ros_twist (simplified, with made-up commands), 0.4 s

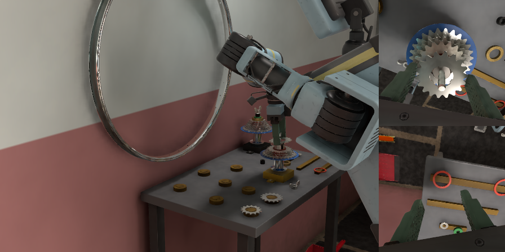R 320 -382 122, 0 0 -100, -39 92 0, 55. L 410 -115 139, -8 -5 -100, 26 -97 3, 72. Base. Camera -355 1330 620, 60 -76 -26, -79 -62 -1

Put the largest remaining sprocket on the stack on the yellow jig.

right_twist: {linear: {x: 0.000, y: 0.002, z: -0.182}, angular: {x: 0.00, y: 0.00, z: 0.00}}
right_gripper: {position: 0.055}
left_twist: {linear: {x: 0.001, y: 0.000, z: -0.001}, angular: {x: 0.00, y: 0.00, z: 0.00}}
left_gripper: {position: 0.059}
cmd_vel: {linear: {x: 0.000, y: 0.000}, angular: {z: 0.000}}
